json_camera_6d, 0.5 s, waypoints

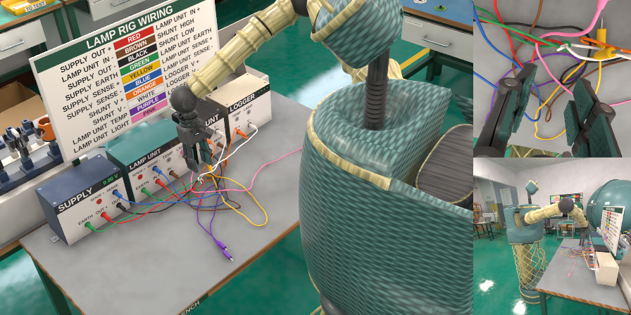R -123 14 1853, 16 83 53, 77 -44 46, 44. Base. Camera 2064, -8 -78 -62
{"arm": {"position": [-0.123, 0.014, 1.853], "rotation": [-0.616, -0.338, 0.711, 0.772, -0.442, 0.458], "gripper": 0.044}, "base": [0.000, 0.000, 0.000]}

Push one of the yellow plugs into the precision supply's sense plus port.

{"arm": {"position": [-0.063, 0.014, 1.888], "rotation": [-0.603, -0.336, 0.723, 0.779, -0.441, 0.445], "gripper": 0.044}, "base": [0.000, 0.000, 0.000]}
